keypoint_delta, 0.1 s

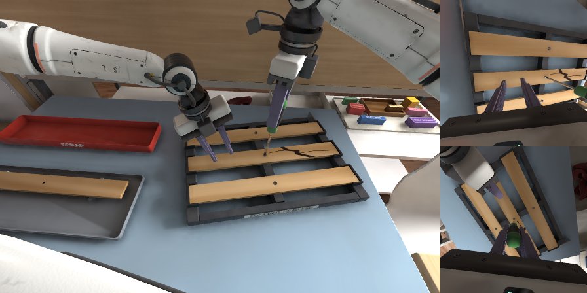R 138 310 372, -1 100 0, 50 1 87, 29. L 4 424 352, 31 95 5, 90 -31 30, 39. Base. Head 16 48. Camera 497, 0 75 66, 100 0 0

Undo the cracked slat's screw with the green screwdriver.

R500502500524500521476500476 L500500500 B500500500
